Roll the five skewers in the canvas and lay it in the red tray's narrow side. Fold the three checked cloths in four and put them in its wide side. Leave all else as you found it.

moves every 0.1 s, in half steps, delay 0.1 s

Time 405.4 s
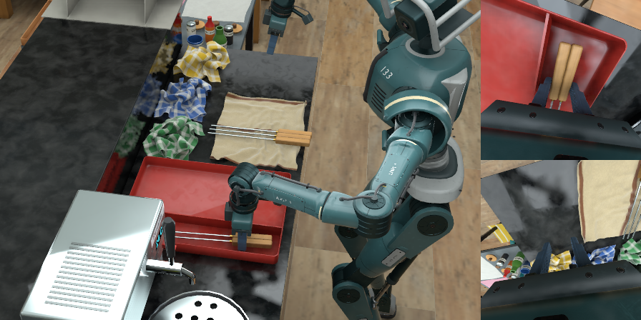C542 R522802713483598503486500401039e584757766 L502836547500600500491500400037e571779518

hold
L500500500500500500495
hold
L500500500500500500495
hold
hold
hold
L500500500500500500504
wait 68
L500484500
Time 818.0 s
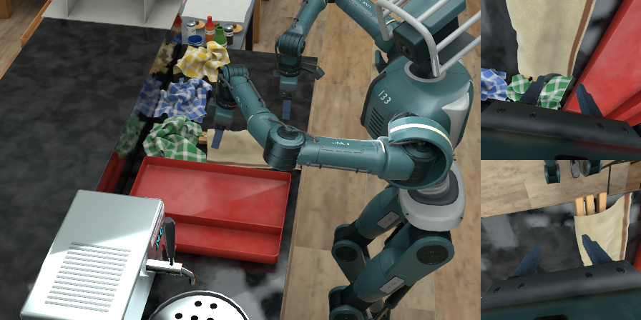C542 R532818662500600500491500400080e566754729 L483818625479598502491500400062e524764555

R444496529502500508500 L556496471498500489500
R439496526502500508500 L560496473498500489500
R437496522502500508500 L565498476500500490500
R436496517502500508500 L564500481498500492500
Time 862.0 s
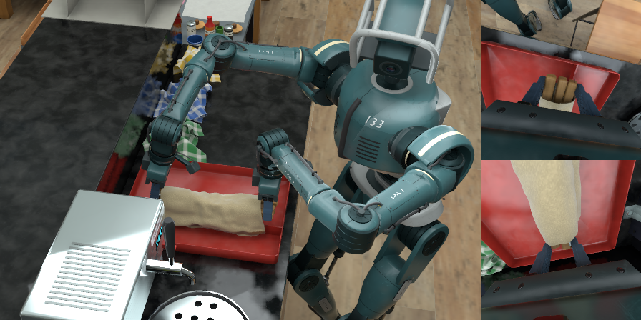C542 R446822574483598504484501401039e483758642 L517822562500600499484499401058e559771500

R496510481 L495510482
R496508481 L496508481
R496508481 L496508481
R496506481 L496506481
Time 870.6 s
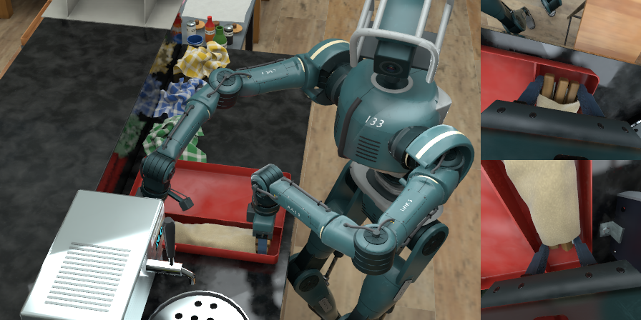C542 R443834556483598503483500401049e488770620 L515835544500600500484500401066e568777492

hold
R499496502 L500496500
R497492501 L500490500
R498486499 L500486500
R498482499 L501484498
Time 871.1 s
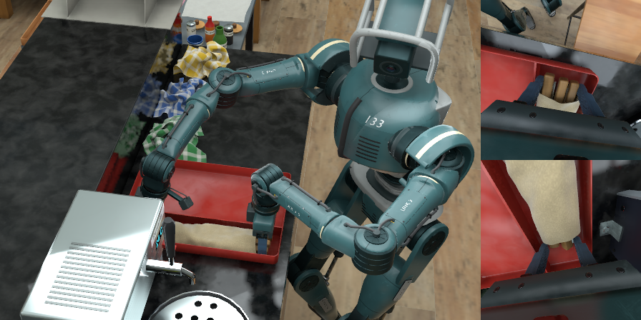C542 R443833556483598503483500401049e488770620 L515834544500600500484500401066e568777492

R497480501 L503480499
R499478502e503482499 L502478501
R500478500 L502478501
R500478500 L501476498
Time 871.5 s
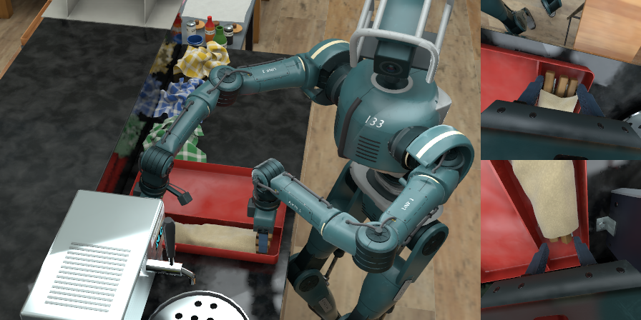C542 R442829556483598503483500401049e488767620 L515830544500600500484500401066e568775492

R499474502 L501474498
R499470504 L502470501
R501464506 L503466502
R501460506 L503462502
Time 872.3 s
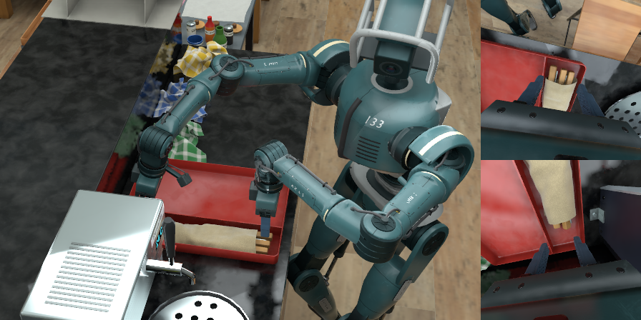C542 R442815557483598503484500401049e489760622 L516815545500600500484500401066e569767492

L502488501
R499496502
R500500500
L500500500
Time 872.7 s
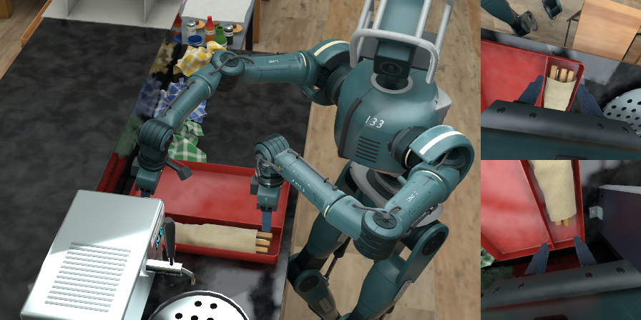C542 R443812558483598503483500401049e489759622 L516812545500600500484500401066e569766492

R502500501500498500497 L498500499500498500496
R508498503501490498500 L495498497500492500500
R514496505501484496500 L492494494500484500496
R523494506501482496500 L487492491500480500500
R529492510501480496497 L483490489500480500497
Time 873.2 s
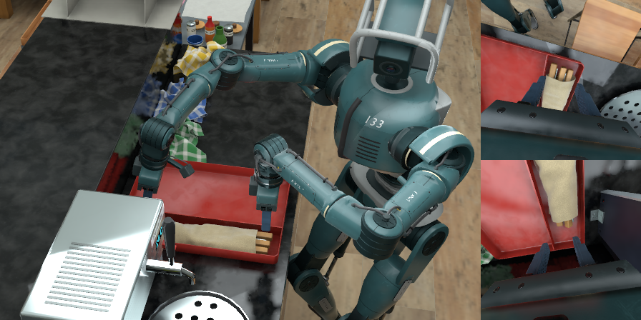C542 R444811559484599502490501400046e488758624 L515812544500600500490500401058e569766492

R534490511501480496500e494482530 L482490488500480500500
R535488512502480494500 L478490485500480500496
R539488514502480494500 L477488484500480500500
R541488514502480494497 L475488483499480502496
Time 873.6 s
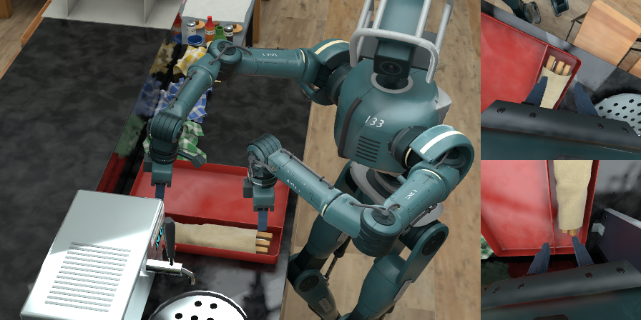C542 R451809561487599501505502400043e487755631 L511809541500600500505500400051e568764493

R543488515502480494500 L475486483499480502500
R543488515500480493497 L475486483500480500496
R540488515499480494500 L475486483500480500500
R540488515501480496500 L475488483500482500496
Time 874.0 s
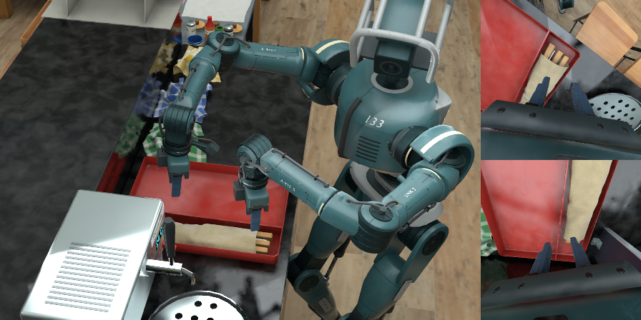C542 R461806565492600500521502402037e485753637 L506806537500600500521500402043e566763495

R540488515502482494500e501488520 L478488483499482502500
R540488513502482494497e502488518 L478488483499480502497
R534490511502480494500e500496514 L480490487500480500500
R529492510502480494500e499498512 L481492489500480500496
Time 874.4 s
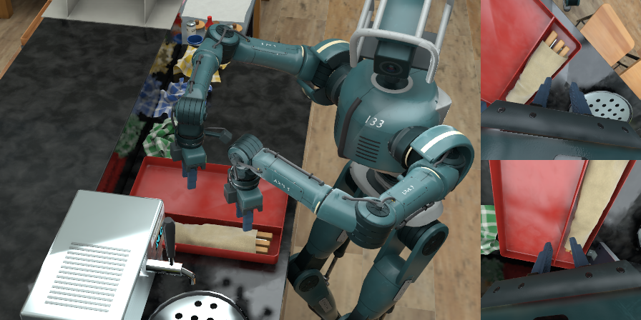C542 R469804568495600499535501406034e485751643 L501804533500600500535500406036e565762496

R523494509502480494500e500498510 L485492490500480500500
R519494508501482496500 L490494490500482500500
R511496505501488496500 L495496497499490502500
R504500501501496498497 L498498499499496502500
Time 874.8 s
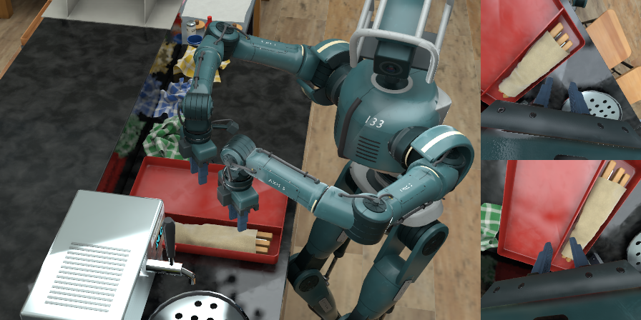C542 R475802570499600500549500413034e485751645 L498802531501600500548500413032e563761498

L500500500
hold
hold
hold
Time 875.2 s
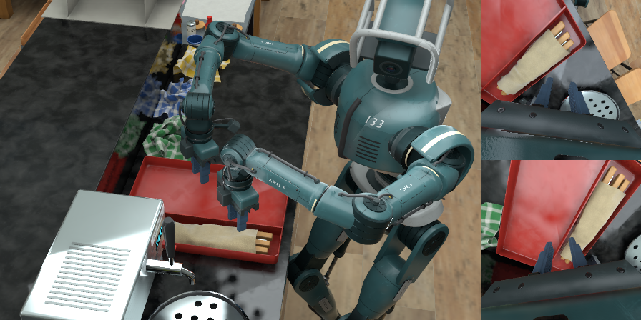C542 R475802570500600500550500414031e485751645 L498802531500600500550500413032e563761498

B500500497
B499499489
B497497477
B495496464
R498498503 B494495452
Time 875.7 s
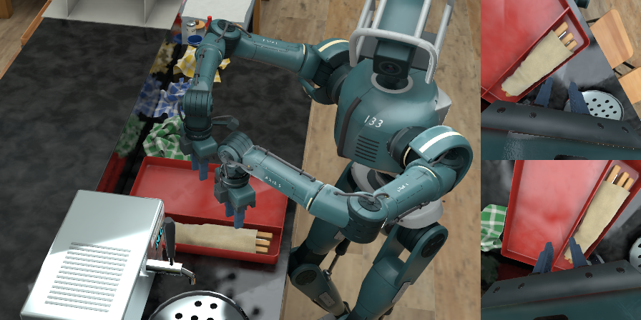C542 R474802575500600501547501412031e487751649 L495802535500600500547500412032e560761500

B493495443
R500500500 B492494437
B491494431
B491493426
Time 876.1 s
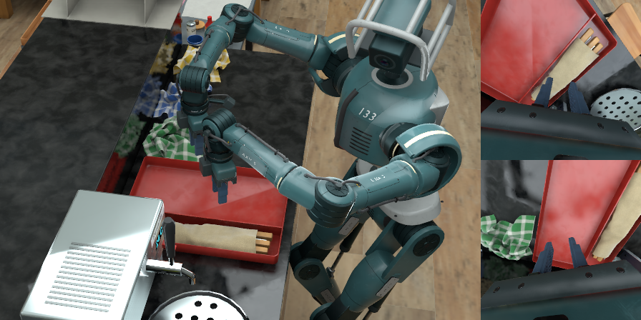C542 R471802600500600500532500405031e496751671 L486802557500600500532500405032e544761511

B491493424
B491493426
B491493429
B492494434
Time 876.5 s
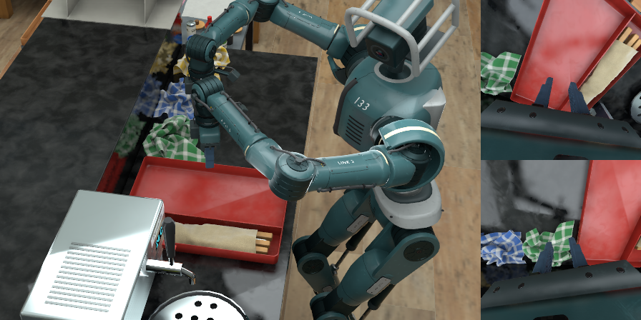C542 R475802634500600500509500400031e515751697 L479802589500600500509500400032e525761531

B493494440
B494495449
B495496459
B496497470
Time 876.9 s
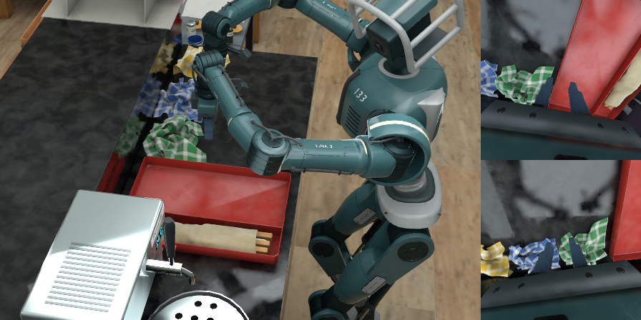C542 R483802660500600500491500400031e535751715 L479802615500600500490500400032e513761550

B498498482
hold
hold
hold
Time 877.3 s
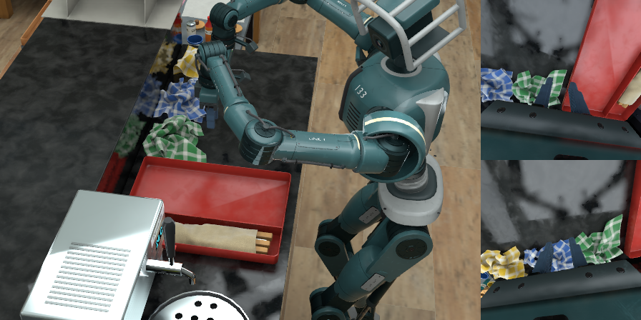C542 R487802668500600500484500401031e542751720 L480802624500600500484500401032e510761556

hold
hold
R498502499500490500500 L498502499500514500500
R497504498500480500500 L498504496500528500500
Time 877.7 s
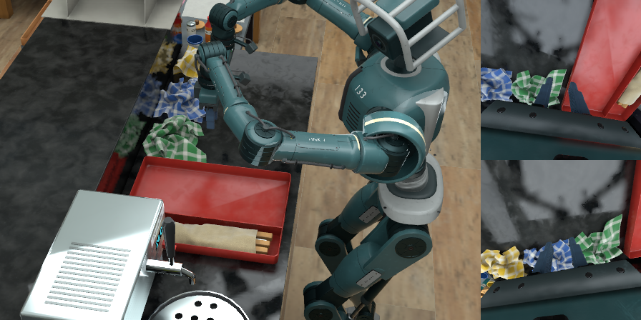C542 R487802668500600500485500401031e542751719 L480802623500600500484500401032e510761556

R496506499500478500500 L499506494500534500500
R496506499500478500500 L499506494500534500500
R496508499500476500500 L497508493500534500500
R496508499500476500500 L497510491498534499500
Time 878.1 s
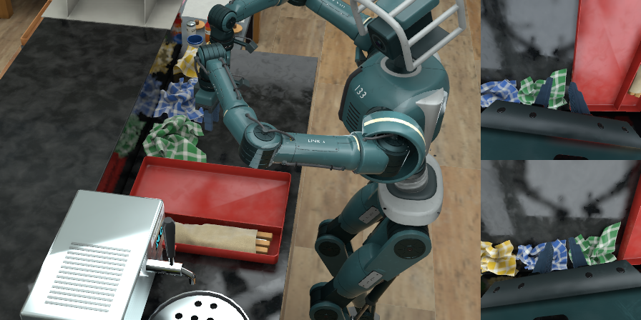C542 R486803667500600500500500400031e541752719 L480803622500600500462500408032e510762555

R494510498500478500500 L497510491498534499500
R494510498500478500500 L496508492500534500500
R492510497500478500500 L497510491500534500500
R492510497500476500500 L497512491500534500500
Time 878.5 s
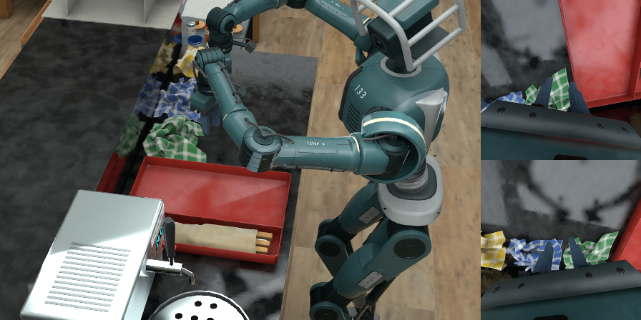C542 R485805667500600500518500402031e540754719 L479805620500600500439500421032e510764553

R492512497500476500500 L496512492500534500500e501502491
R491512499500478500500 L496510492500534500500
R491512499500478500500 L496510492500534500500
R492512497500478500500 L497514493500532500500
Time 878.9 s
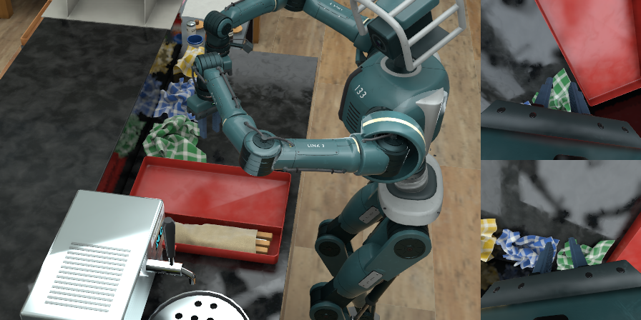C542 R483808667500600500535500406031e539756718 L478808618500600500420500440032e510765552

R492514497500478500500e496504495 L496514495500532500500
R492514497500476500500e496500492 L496512495500534500500
R491512496500476500500 L498512496500534500500
R491512496499478502500 L497514498498534499500
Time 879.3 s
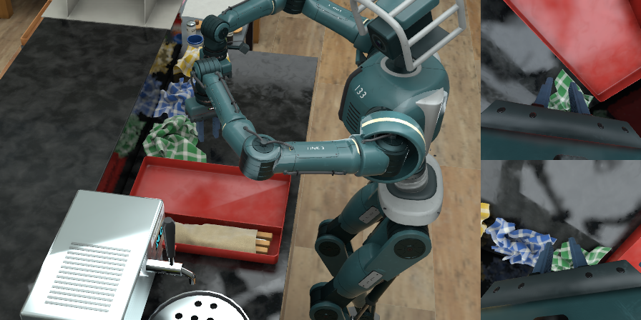C542 R482810666501600500549500413031e537757716 L477810617500600500409500459032e510767550

R491514496502480501500 L496514499498534499500
R489516495502482501500 L496516502500534500497
R488518489500482500500 L495518504500532500500
R486518488500482500497 L497520505500532500500e498502506
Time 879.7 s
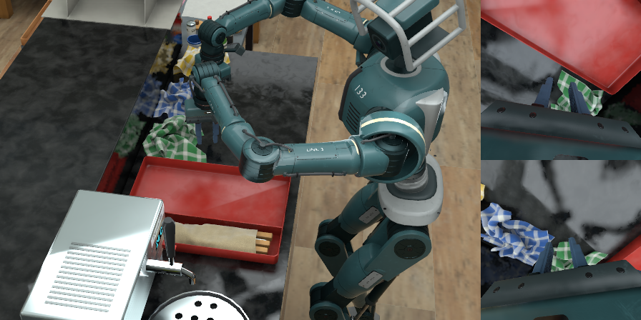C542 R480813665500600500563500422031e536759714 L477813617500600500401500484032e510769551

R485520487500484500500 L496520507500534500500
R485522487500484500500 L496520507500534500500
R484522484500482500500 L493522507500534500500
R484522484500482500500 L493522507500534500497
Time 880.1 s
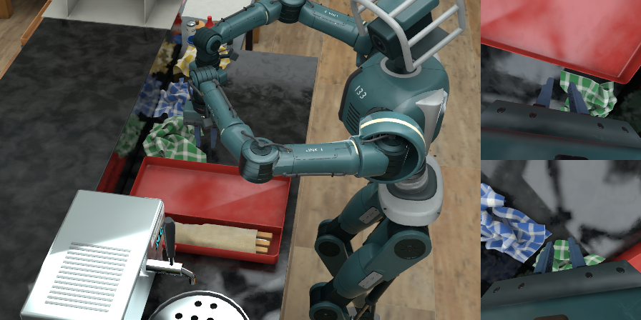C542 R476818662500600500574500433028e533762711 L476818618500600500401500513029e509771552

R484522484500482500500 L494522508500534500500
R484522484499482502496 L494522508500534500500
R485520483499484502500 L494520508500534500500
R486520485500484500500 L496520507500534500500
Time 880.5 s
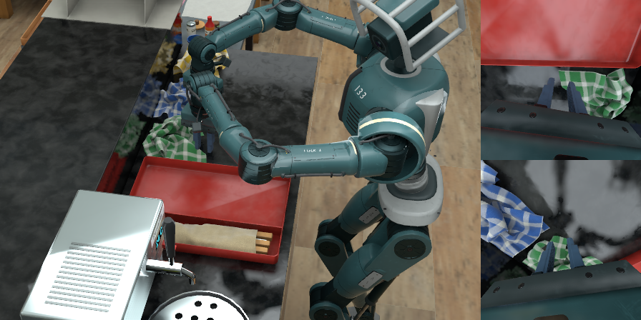C542 R473823658500600500583500444024e531766706 L474823620501600500408501539026e509774554

R487518487502482501500 L496518507500534500500
R489516488502482501500 L496516507500532500496
R491512489500482500500 L497512505502532501500
R493510493500484500497 L498510503502532501500e500500500
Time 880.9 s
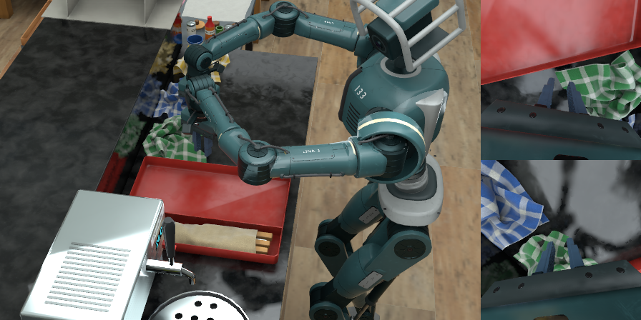C542 R470827655500600500589500455024e529768702 L473827621501600500421501561025e509776556

R495506497500490500500 L497506501500520500500e499496502
R498502499
hold
hold
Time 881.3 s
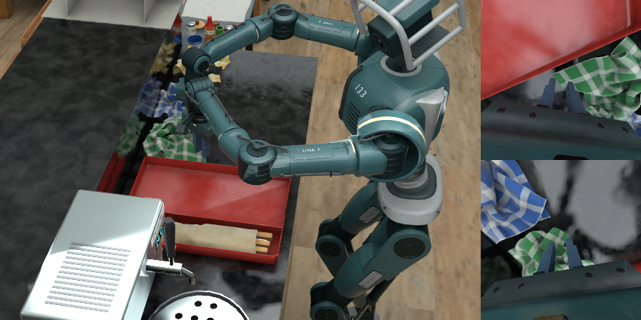C542 R469828654500600500593500462021e528769700 L473828622501600500431500572022e509776556

hold
hold
R500504500 L500504500
R500510500 L500510500
R500516500 L500516500
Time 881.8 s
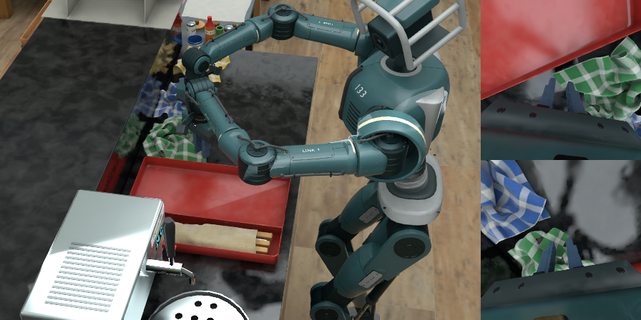C542 R469829654500600500593500462021e528769700 L473829622500600500431500572022e509776556

R500518500 L500518500
R500520500 L500520500
R500520500 L500520500
R498520499 L500520500
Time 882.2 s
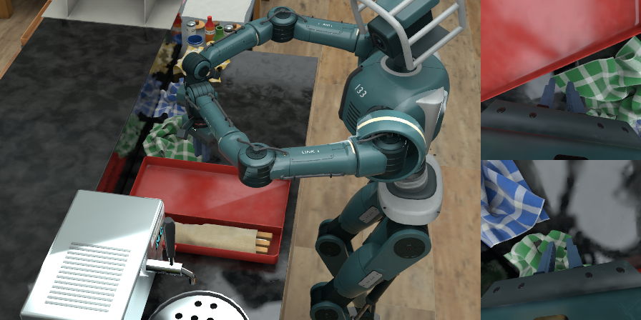C542 R469833654500600500593500462021e528771700 L473833622500600500431500572022e509778556

R498518499 L499518502
R500516500 L498516499
R499512502 L500512500
L500506500
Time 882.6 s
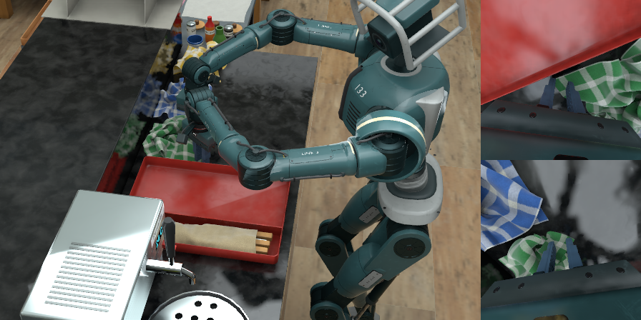C542 R469837654500600500593500462021e528773700 L472837621500600500431500572022e509780556

R500502500
hold
hold
R499502502500500500497 L499502502500500500496
R496502502500500500495 L498502503
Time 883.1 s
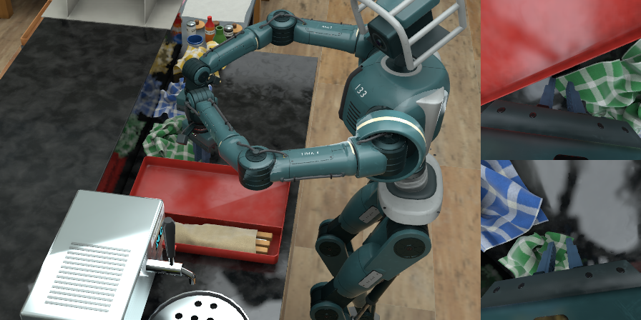C542 R469837654500600500593500462021e528774699 L472837622500600500431500572021e509780556

R496502502500500500495 L498502503500500500496
R496502502500500500495 L498502503
R494502501500500500496 L498502503500500500496
R494502501500500500497 L497502505
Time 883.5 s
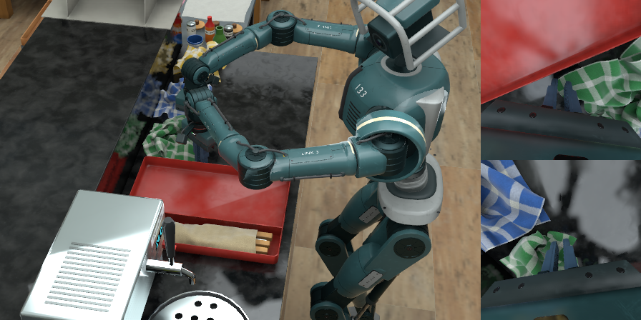C542 R468837655500600500593500462010e528774699 L472837622500600500431500572010e509780557

R496502502 L495502504500500500497
R496502502500500500497 L496502502
R494502501 L496502502498500499497
R496500499 L496502502
